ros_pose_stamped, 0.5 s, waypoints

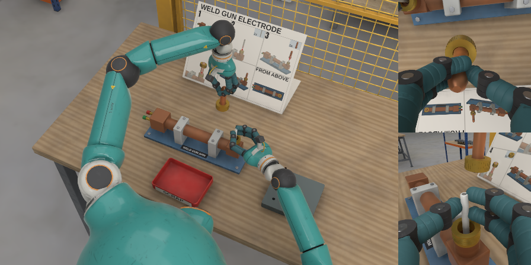R 504 150 155, 29 95 -11, 96 -29 0, 3, tips 0 -10 145, 12 9 146, -12 10 146. L 562 259 230, -1 0 -100, -10 100 0, 2, tips 0 9 144, 12 -2 143, -12 -19 148. Base. Camera -257 -397 1356, 45 42 -79, 65 -76 -3
right_pose: {position: {x: 0.5041, y: 0.1496, z: 0.1548}, orientation: {x: -0.599, y: -0.442, z: -0.536, w: 0.397}}
right_gripper: {position: 0.0025}
right_thumb: {thumb_x: 0.0000, thumb_y: -0.0100, thumb_z: 0.1450}
right_index: {index_x: 0.0115, index_y: 0.0094, index_z: 0.1460}
right_middle: {middle_x: -0.0115, middle_y: 0.0098, middle_z: 0.1463}
left_pose: {position: {x: 0.5616, y: 0.2592, z: 0.2305}, orientation: {x: 0.050, y: -0.999, z: 0.002, w: 0.003}}
left_gripper: {position: 0.0023}
left_thumb: {thumb_x: 0.0000, thumb_y: 0.0093, thumb_z: 0.1438}
left_index: {index_x: 0.0115, index_y: -0.0015, index_z: 0.1435}
left_middle: {middle_x: -0.0115, middle_y: -0.0188, middle_z: 0.1476}
base: {forward: 0.0000, left: 0.0000, turn_left: 0.000}

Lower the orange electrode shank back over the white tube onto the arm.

right_pose: {position: {x: 0.5039, y: 0.1489, z: 0.1481}, orientation: {x: -0.599, y: -0.442, z: -0.536, w: 0.397}}
right_gripper: {position: 0.0003}
right_thumb: {thumb_x: 0.0000, thumb_y: 0.0024, thumb_z: 0.1392}
right_index: {index_x: 0.0115, index_y: 0.0007, index_z: 0.1423}
right_middle: {middle_x: -0.0115, middle_y: 0.0008, middle_z: 0.1422}
left_pose: {position: {x: 0.5613, y: 0.2594, z: 0.2315}, orientation: {x: 0.050, y: -0.999, z: 0.002, w: 0.003}}
left_gripper: {position: 0.0000}
left_thumb: {thumb_x: 0.0000, thumb_y: -0.0050, thumb_z: 0.1366}
left_index: {index_x: 0.0115, index_y: -0.0084, index_z: 0.1465}
left_middle: {middle_x: -0.0115, middle_y: 0.0091, middle_z: 0.1338}
